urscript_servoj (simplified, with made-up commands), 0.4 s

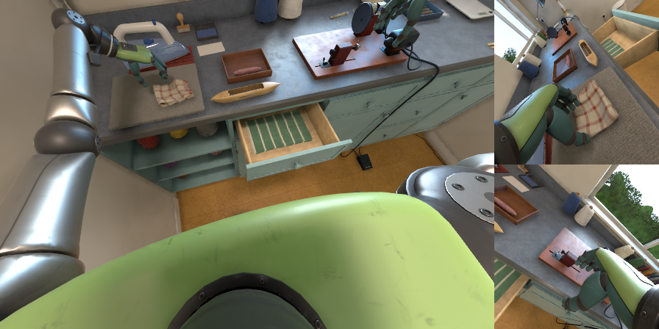R joints 66 85 -51 85 87 -67 -1, 520 -585 1125, 1 0 -100, 100 0 1, 74, tips 15 2 124, 21 91 125, 4 91 125, -13 92 122, -27 93 108. L joints 68 11 -22 36 64 -91 -76, 708 154 986, 4 -5 -100, -11 99 -5, 57, tips 13 -3 125, 21 -76 126, 4 -73 126, -13 -70 122, -28 -74 110. Camera 106 -17 1427, 37 -11 -92, -29 -96 0
right: servoj([1.1498, 1.4908, -0.8850, 1.4876, 1.5233, -1.1770, -0.0187])
right: rq_move(59)
right: set_thumb([0.015, 0.002, 0.124])
right: set_index([0.021, 0.091, 0.125])
right: set_middle([0.004, 0.091, 0.125])
right: set_ring([-0.013, 0.092, 0.122])
right: set_little([-0.027, 0.093, 0.108])
left: servoj([1.1871, 0.1902, -0.3898, 0.6341, 1.1205, -1.5821, -1.3245])
left: rq_move(105)
left: set_thumb([0.013, -0.003, 0.125])
left: set_index([0.021, -0.076, 0.126])
left: set_middle([0.004, -0.073, 0.126])
left: set_ring([-0.013, -0.070, 0.122])
left: set_little([-0.028, -0.074, 0.110])

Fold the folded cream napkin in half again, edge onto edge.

right: rq_move(58)
right: set_ring([-0.013, 0.091, 0.122])
left: servoj([1.1453, 0.1149, -0.4220, 0.6789, 1.0388, -1.3825, -1.3046])
left: rq_move(39)
left: set_thumb([0.015, 0.001, 0.125])
left: set_index([0.021, -0.095, 0.126])
left: set_middle([0.004, -0.095, 0.125])
left: set_ring([-0.012, -0.095, 0.121])
left: set_little([-0.028, -0.096, 0.107])
